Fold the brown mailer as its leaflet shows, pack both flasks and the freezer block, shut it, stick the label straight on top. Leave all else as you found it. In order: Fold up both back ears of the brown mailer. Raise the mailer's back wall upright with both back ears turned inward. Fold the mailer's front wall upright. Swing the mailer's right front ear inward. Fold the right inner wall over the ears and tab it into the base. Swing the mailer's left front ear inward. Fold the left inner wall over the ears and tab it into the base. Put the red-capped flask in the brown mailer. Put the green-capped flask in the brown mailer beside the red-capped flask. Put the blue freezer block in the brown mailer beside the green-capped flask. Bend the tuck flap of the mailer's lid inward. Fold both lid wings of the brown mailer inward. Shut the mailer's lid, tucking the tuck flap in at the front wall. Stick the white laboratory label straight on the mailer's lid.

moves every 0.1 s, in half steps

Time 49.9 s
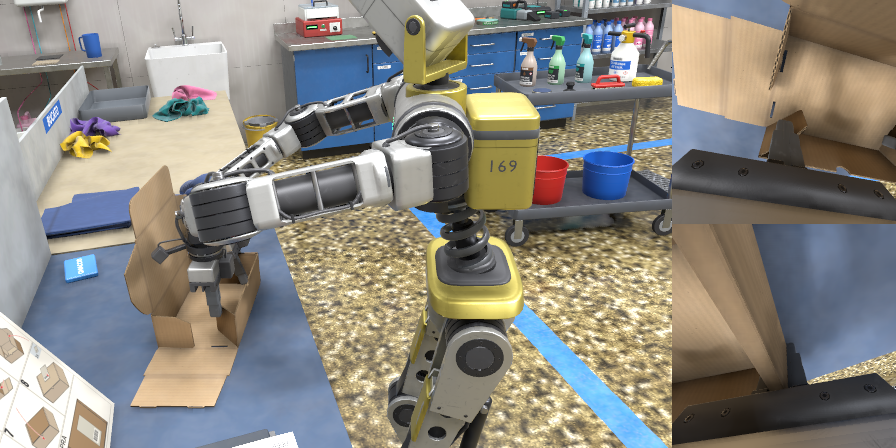C526 R438677547528596498505501600009e476598588 L432661490499600500504500600000e459582430

L516420457501500504500
L555454446500500510500
R505508504497500495500 L570492423502500516500
R503504505487500495500 L567516411507498524500
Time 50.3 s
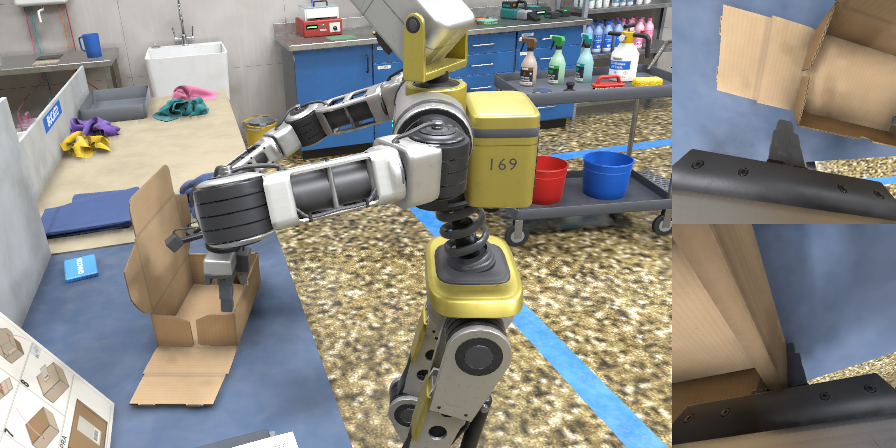C526 R438677547528596495505503600009e477598588 L443653477489599502504499600000e465574414

R503500505479500495500 L553530409515498531500
R503500505478500496500 L531544409521498537500
R502502503483500497500 L509552420520498542500
R502502503492500499500 L493550446511496546500e575552444
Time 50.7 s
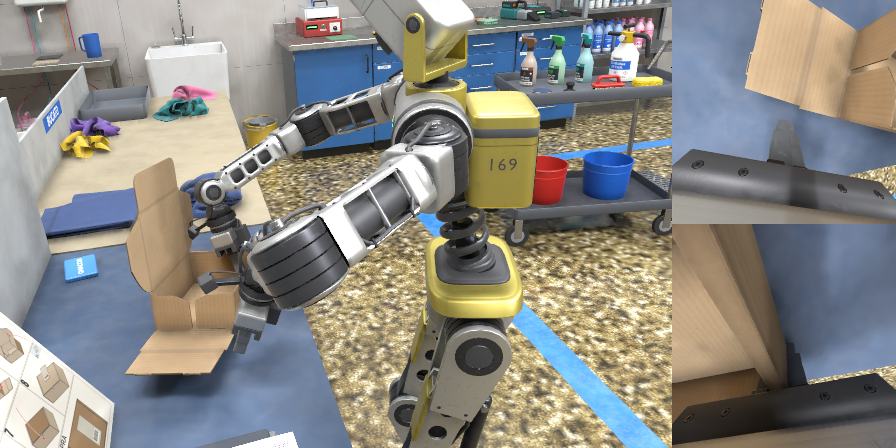C526 R438676548529594482505517598009e479599593 L449662459461591514504487599000e486580390

L480544468504494551500e549560472
L458544483500494552500e522568499
L443550489494494551500
L443544499493496542500
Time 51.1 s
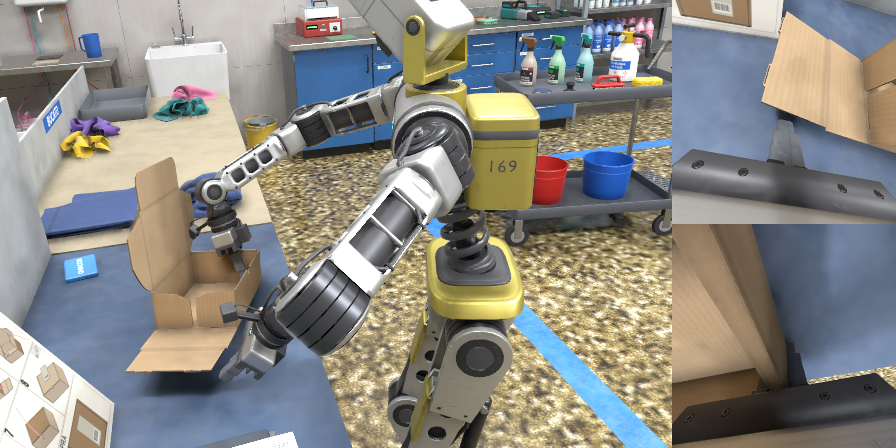C526 R438676548529594482505517598009e480600594 L441673456431571510504490599000e491594389

L452532505494498529500
L469516505494498516500
L487506502
hold
